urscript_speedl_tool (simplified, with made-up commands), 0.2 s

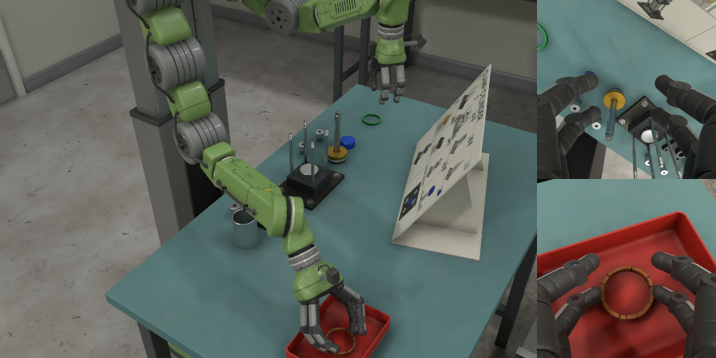R 93 904 681, 40 71 -58, -82 -1 -57, 47, tips 19 -32 146, 18 31 147, -18 33 147, -18 -33 147. L 255 719 1279, 0 100 0, 14 0 -99, 52, tips 18 34 146, 18 -34 147, -18 -34 146, -18 34 146. Base. Camera 935, -3 61 79, 100 5 0

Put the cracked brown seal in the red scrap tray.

right: speedl(in_tool([0.006, -0.003, -0.003, 0.00, 0.00, 0.00]), a=5)
right: rq_move(121)
right: set_thumb([0.000, -0.046, 0.005])
right: set_index([0.000, 0.051, 0.000])
right: set_middle([0.000, 0.050, 0.027])
right: set_ring([0.000, -0.052, 0.027])
left: speedl(in_tool([0.000, 0.000, 0.000, 0.00, 0.00, 0.00]), a=5)
left: rq_move(148)
left: set_thumb([0.000, 0.000, 0.000])
left: set_index([0.000, 0.000, 0.000])
left: set_middle([0.000, 0.000, 0.000])
left: set_ring([0.000, 0.000, 0.000])
set_base([0.000, 0.000, 0.00])
